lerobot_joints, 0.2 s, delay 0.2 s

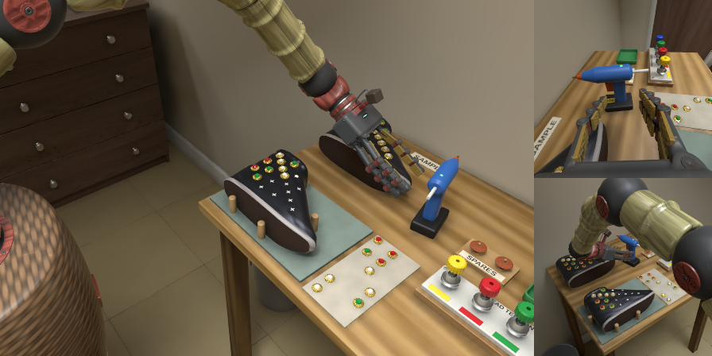R joints -11 60 13 67 -75 58 -45, 831 -76 109, 32 -78 -54, -93 -36 -3, 66. Torso joints 265. Camera 226 -577 694, 38 68 -63, 88 -48 0
{"j1.pos": -11.0, "j2.pos": 59.9, "j3.pos": 13.1, "j4.pos": 66.7, "j5.pos": -75.2, "j6.pos": 58.5, "j7.pos": -45.4, "grip.pos": 50, "t1.pos": 264.8}

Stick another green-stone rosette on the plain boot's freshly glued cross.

{"j1.pos": -3.4, "j2.pos": 51.3, "j3.pos": 12.6, "j4.pos": 75.8, "j5.pos": -51.1, "j6.pos": 43.7, "j7.pos": -58.4, "grip.pos": 19, "t1.pos": 264.8}
